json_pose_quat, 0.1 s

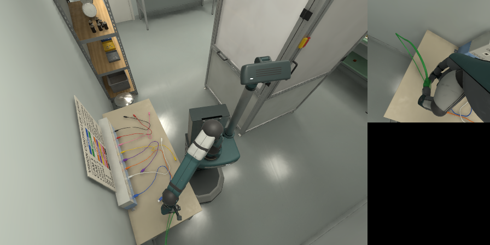R 375 -289 221, 8 52 -85, 5 -86 -51, 4, tips 18 33 106, 18 60 108, 6 44 63. Base. Camera 475 -269 1283, -53 10 -84, 18 98 1
{"arm": {"position": [0.375, -0.289, 0.221], "rotation": [0.267, -0.962, -0.013, -0.047], "gripper": 0.004, "thumb": [0.018, 0.033, 0.106], "index": [0.018, 0.060, 0.108], "middle": [0.006, 0.044, 0.063]}, "base": [0.000, 0.000, 0.000]}

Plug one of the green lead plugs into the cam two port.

{"arm": {"position": [0.377, -0.293, 0.239], "rotation": [0.229, -0.968, -0.084, -0.053], "gripper": 0.000, "thumb": [0.019, 0.045, 0.100], "index": [0.021, 0.046, 0.100]}}
